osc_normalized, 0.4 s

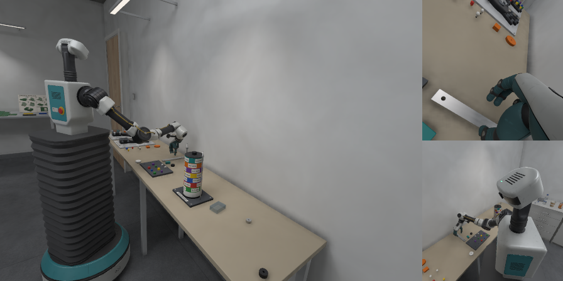R 506 -397 61, 0 0 -100, 53 85 0, 42, tips 15 19 125, 24 75 126, 6 75 126, -10 40 66, -22 39 59. Base. Camera -834 -1259 609, 90 36 -26, 39 -92 7

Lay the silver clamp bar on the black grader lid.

[-0.001, -0.001, -0.014, 0.001, 0.001, 0.006, 0.13, 0.000, 0.000, 0.000, 0.000, 0.000, 0.000, 0.000, 0.000, 0.000, 0.000, 0.000, 0.000, 0.000, 0.000, 0.000, 0.000, 0.000, 0.000]
